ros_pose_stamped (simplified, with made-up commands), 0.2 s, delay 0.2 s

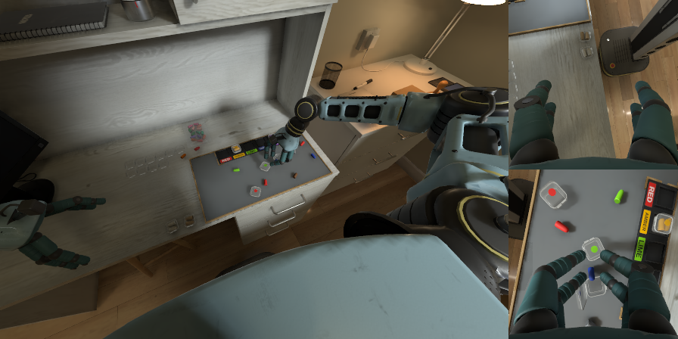R 443 -233 52, 2 41 -91, 97 21 12, 19, tips 19 -18 131, 19 17 131, -19 18 131, -19 -18 131. L 345 294 164, -7 -42 -91, -99 17 -1, 112, tips 19 66 131, 19 -66 131, -19 -66 131, -19 66 131. Base. Head -22 57. Camera 117 -26 563, 50 -20 -84, -37 -93 0
right_pose: {position: {x: 0.4429, y: -0.2332, z: 0.0515}, orientation: {x: -0.604, y: -0.769, z: -0.172, w: 0.120}}
right_gripper: {position: 0.0187}
right_thumb: {thumb_x: 0.0186, thumb_y: -0.0175, thumb_z: 0.1310}
right_index: {index_x: 0.0186, index_y: 0.0173, index_z: 0.1311}
right_middle: {middle_x: -0.0186, middle_y: 0.0178, middle_z: 0.1311}
right_ring: {ring_x: -0.0186, ring_y: -0.0178, ring_z: 0.1307}
left_pose: {position: {x: 0.3455, y: 0.2940, z: 0.1643}, orientation: {x: 0.629, y: -0.747, z: 0.142, w: 0.164}}
left_gripper: {position: 0.1117}
left_thumb: {thumb_x: 0.0186, thumb_y: 0.0661, thumb_z: 0.1310}
left_index: {index_x: 0.0186, index_y: -0.0661, index_z: 0.1310}
left_middle: {middle_x: -0.0186, middle_y: -0.0661, middle_z: 0.1310}
left_ring: {ring_x: -0.0186, ring_y: 0.0661, ring_z: 0.1310}
base: {forward: 0.0000, left: 0.0000, turn_left: 0.000}
head: {pan: -0.383, tilt: 0.996}

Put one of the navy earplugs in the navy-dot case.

right_pose: {position: {x: 0.4410, y: -0.2333, z: 0.0294}, orientation: {x: -0.587, y: -0.782, z: -0.170, w: 0.122}}
right_gripper: {position: 0.0089}
right_thumb: {thumb_x: 0.0186, thumb_y: -0.0125, thumb_z: 0.1310}
right_index: {index_x: 0.0186, index_y: 0.0123, index_z: 0.1311}
right_middle: {middle_x: -0.0186, middle_y: 0.0128, middle_z: 0.1311}
right_ring: {ring_x: -0.0186, ring_y: -0.0138, ring_z: 0.1308}
left_pose: {position: {x: 0.3456, y: 0.2938, z: 0.1642}, orientation: {x: 0.629, y: -0.747, z: 0.142, w: 0.164}}
base: {forward: 0.0001, left: 0.0000, turn_left: 0.000}
